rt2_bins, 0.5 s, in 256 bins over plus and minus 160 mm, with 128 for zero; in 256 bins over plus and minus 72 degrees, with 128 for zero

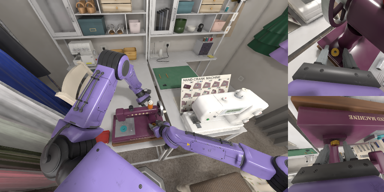R 401 137 127, 37 61 -70, -85 52 0, 45. L 491 216 125, -15 -69 -70, -97 22 -1, 45. Base. Camera 118 41 720, 58 35 -74, 52 -85 0

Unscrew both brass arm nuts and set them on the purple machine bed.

0 128 129 123 129 128 25 134 129 125 127 129 129 25 132 128 128 128
